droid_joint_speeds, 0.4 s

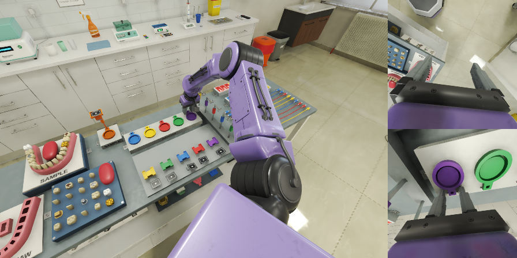R joints 127 46 -5 73 -20 -36 11, 539 -586 36, 25 -10 -96, 38 92 0, 34. L joints 161 -17 -50 107 52 -89 -29, 380 448 343, 0 0 -100, 0 100 0, 94. Torso joints 826. Base. Head -53 48. Camera 98 -63 649, 40 -53 -75, -80 -61 0

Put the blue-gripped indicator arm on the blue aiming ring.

[0.09, -0.01, -0.04, 0.03, 0.01, -0.05, 0.02, 0.64, 0.00, 0.00, 0.00, 0.00, 0.00, 0.00, 0.00, 0.00, 0.000, 0.000, 0.000, 0.000, 0.00, 0.00]
